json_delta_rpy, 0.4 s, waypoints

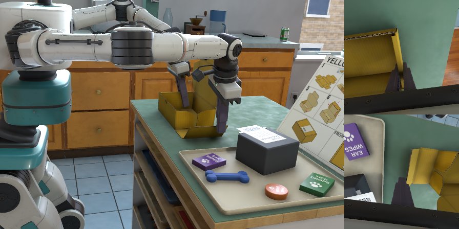R 573 -239 53, 12 23 -97, -6 97 22, 0. L 552 103 27, 27 3 -96, -8 100 0, 9. Base. Camera 187 -1207 433, 22 92 -32, 97 -22 6

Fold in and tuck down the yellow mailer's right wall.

{"right": {"position": {"x": -2.7, "y": 47.9, "z": -19.1}, "rotation": {"roll": -2.0, "pitch": -0.1, "yaw": 0.4}}, "left": {"position": {"x": -0.1, "y": -4.9, "z": -4.9}, "rotation": {"roll": -0.6, "pitch": 0.4, "yaw": 0.0}, "grip": 0.06}}
